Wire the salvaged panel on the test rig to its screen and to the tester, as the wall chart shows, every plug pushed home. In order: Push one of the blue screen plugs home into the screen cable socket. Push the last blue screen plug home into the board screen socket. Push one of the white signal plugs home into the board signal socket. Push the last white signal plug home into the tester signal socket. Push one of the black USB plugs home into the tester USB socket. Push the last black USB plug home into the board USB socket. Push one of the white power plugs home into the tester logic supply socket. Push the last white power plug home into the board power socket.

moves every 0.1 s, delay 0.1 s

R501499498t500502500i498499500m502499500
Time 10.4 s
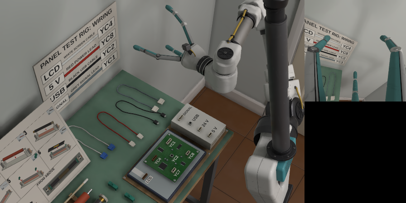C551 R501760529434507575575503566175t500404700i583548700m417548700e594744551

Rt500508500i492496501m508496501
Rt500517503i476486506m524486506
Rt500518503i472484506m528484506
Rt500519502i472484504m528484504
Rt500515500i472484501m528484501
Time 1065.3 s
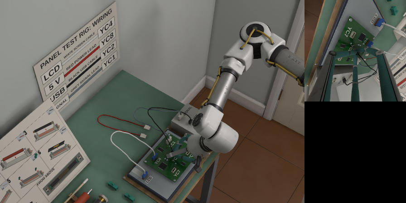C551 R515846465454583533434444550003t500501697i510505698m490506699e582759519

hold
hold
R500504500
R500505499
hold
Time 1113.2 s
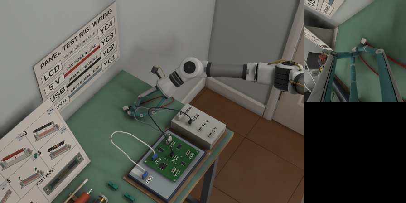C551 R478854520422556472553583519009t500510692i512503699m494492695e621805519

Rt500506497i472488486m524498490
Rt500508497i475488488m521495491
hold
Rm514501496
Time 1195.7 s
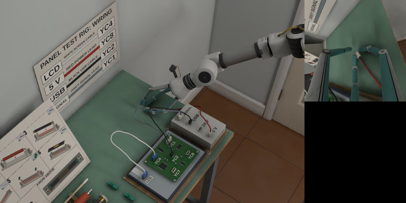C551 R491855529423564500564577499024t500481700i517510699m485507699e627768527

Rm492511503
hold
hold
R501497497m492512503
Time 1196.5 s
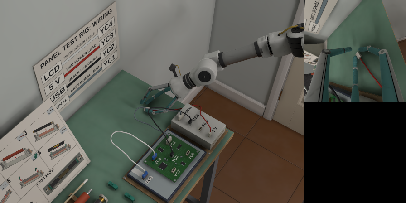C551 R491853529423564500564577499032t500481700i517510699m477517701e627767528

Rm503496500
Rm506492499
Rm506492499
Rm504495499
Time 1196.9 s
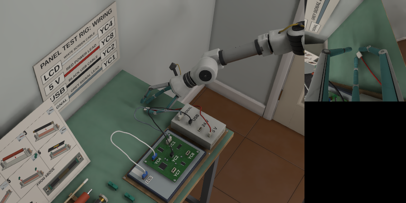C551 R491852529423564500564577500030t500481700i517510699m480513701e627766528

Rm502498499
hold
hold
R500497496
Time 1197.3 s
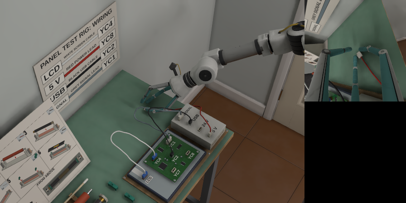C551 R491852529423564500564577500027t500481700i517510699m483510700e627766528

hold
hold
R501497496
hold
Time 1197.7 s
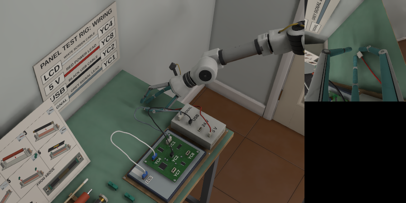C551 R491852529423564500564577500027t500481700i517510699m483510700e627766528

hold
hold
hold
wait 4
R503502493501503500500t500499500i501500501m499500500
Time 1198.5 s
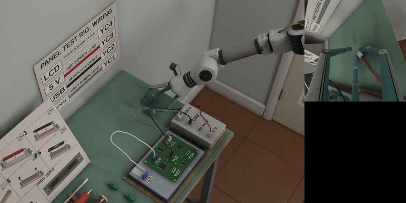C551 R491852528423564500564577500027t500481700i517510699m483510700e627765528

R506505491501505500500
R505504491e495490503
R504502493500503500500t500499500e498494502
hold
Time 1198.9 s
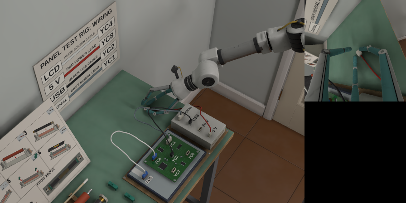C551 R492853527423564504564577497028t500479700i518510700m482510700e626763529

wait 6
R501498496
hold
hold
hold
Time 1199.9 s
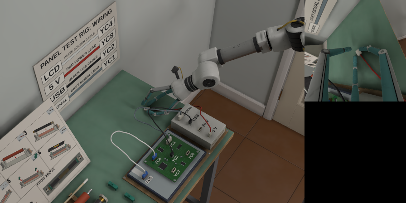C551 R492853527423564504564577497029t500479700i518510700m482510700e625762529

hold
hold
R501499496
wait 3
R501500497
R501501497
R502503497
R502504496
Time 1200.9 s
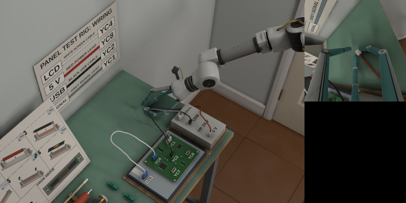C551 R492854527423564504564577497029t500479700i518510700m482510700e625763529

R502504497
R501503497
R501502497
hold
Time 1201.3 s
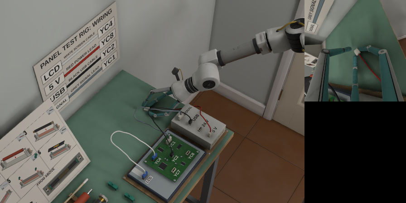C551 R492856527423564504564577497029t500479700i518510700m482510700e625764529

hold
Ri501501500m500501500
Ri501502500
Rm500502500
hold
Ri500503500
Rm500503501
R501500496
Ri501503500
Ri501503500m499503500
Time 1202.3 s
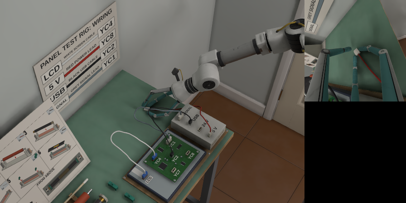C551 R492856527423564504564577497028t500479700i518510699m482509699e625764529

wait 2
Rt500506500i497500501m504499501
Ri497499501
Rt500506500
Rt500506500i496499501m505498500
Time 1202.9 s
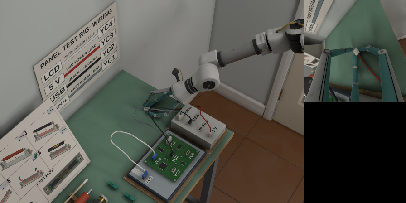C551 R493856527423564504564577497020t500485700i516508699m485507700e625764529

Rt500506500i500501500m501500500
Rt500506500
Rt500506500
Rt500506500
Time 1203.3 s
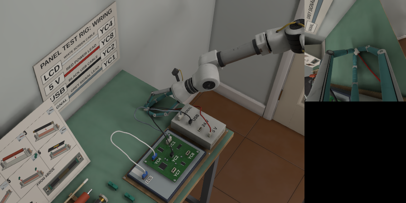C551 R493856527423564504564577497014t500493700i516507699m486506700e625764528

Rt500502499i498501500m503500499
Rt500504498i492498498m509497497
Rt500504497i490496497m511495496
Rt500505498
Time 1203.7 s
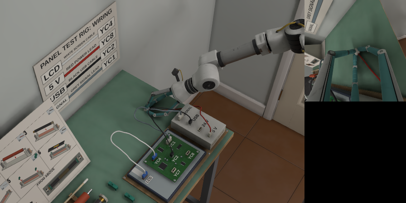C551 R493857527423564504564577497009t500497698i515506699m488506699e625764528

hold
hold
Rt500502499i490498497m510497497
hold
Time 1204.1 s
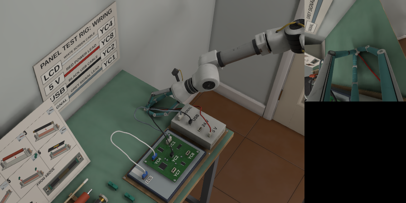C551 R492857527423564504564577497008t500498698i515506699m488505699e625764528

hold
hold
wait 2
R501497497t500502500m511497497
R501496497
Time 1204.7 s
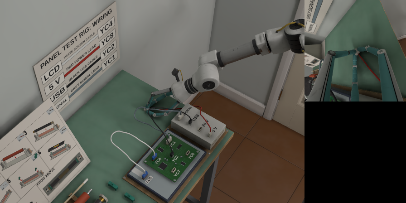C551 R492857527423564504564577497008t500498698i515506699m488505699e625764529

R501494497
R501493496
R501492496
R501492496
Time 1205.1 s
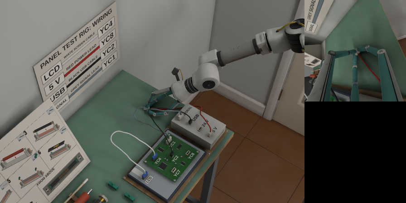C551 R492855527423564504564577497008t500498698i515506699m488505699e625763529

R501492496
hold
R501495496
Rm511498496
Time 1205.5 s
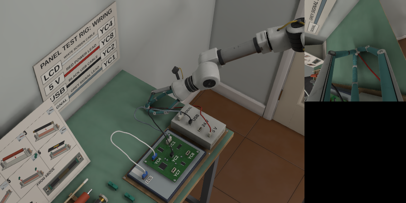C551 R493854527423564504564577497008t500498698i515506699m488505699e626763529

hold
hold
Ri490498497
hold
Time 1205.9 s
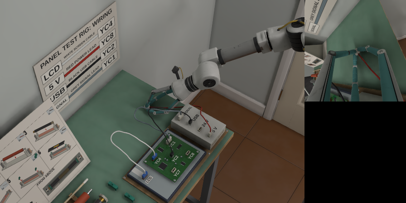C551 R493853527423564504564577497008t500498698i515506699m488506699e626763529

Ri490499497
hold
Rt500501499
Rt500502499i488497497m513496496
Rt500507497i482493494m519493493
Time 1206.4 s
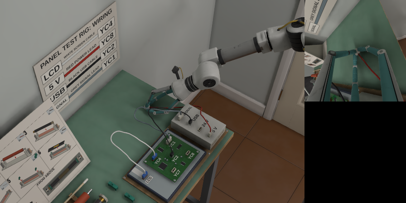C551 R493853527423564504564577497008t500498698i515507699m488506699e626763529

Rt500509496i479492492m521491491
Rm521492491
Rt500507497i479493492m522492491
Ri478493492
